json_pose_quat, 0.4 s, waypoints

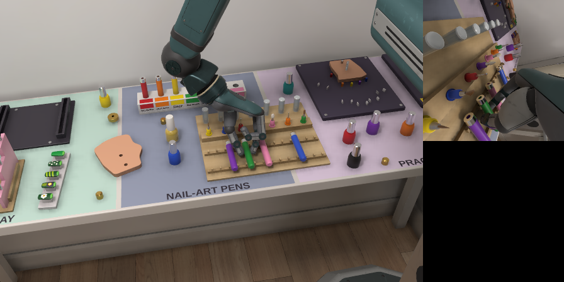R 257 343 26, -44 0 -90, -2 -100 1, 3, tips 15 33 125, 16 59 126, 6 43 74. Base. Camera -391 500 674, 72 -9 -68, -17 -98 -5
{"arm": {"position": [0.257, 0.343, 0.026], "rotation": [0.001, 0.974, -0.011, -0.227], "gripper": 0.003, "thumb": [0.015, 0.033, 0.125], "index": [0.016, 0.059, 0.126], "middle": [0.006, 0.043, 0.074]}, "base": [0.000, 0.000, 0.000]}

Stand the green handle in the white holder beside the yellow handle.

{"arm": {"position": [0.259, 0.344, 0.037], "rotation": [-0.014, 0.975, -0.001, -0.223], "gripper": 0.001, "thumb": [0.016, 0.050, 0.119], "index": [0.018, 0.043, 0.120], "middle": [0.006, 0.044, 0.069]}}
